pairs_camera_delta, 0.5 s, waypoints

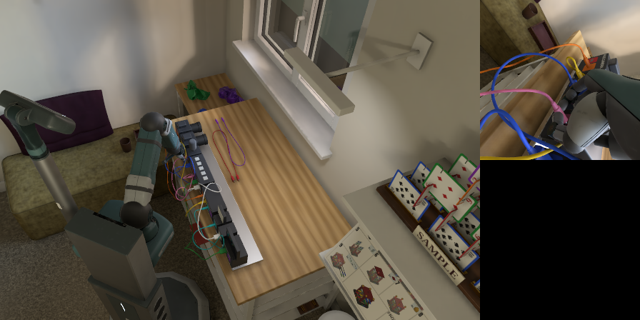R -299 -7 2025, 35 58 73, -36 -64 68, 0, tips 18 37 106, 19 57 108, 7 45 63. Base. Camera 2351, 4 -66 -75

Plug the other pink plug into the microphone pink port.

position x=+5 y=-2 z=+1 rotation rx=+0.2 ry=+0.2 rz=+0.3 thumb thumb_x=+3 thumb_y=+22 thumb_z=-15 index index_x=+5 index_y=-22 index_z=-16 middle middle_x=+0 middle_y=+0 middle_z=+0 | base forward=+0 left=+0 turn_left=+0.0
